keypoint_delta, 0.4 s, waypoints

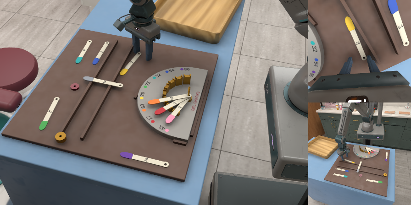R -25 752 963, 1 100 0, -72 1 69, 45. Camera 1657, 1 71 70, 100 -2 0

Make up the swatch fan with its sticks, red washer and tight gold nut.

R502496493500499501501500501
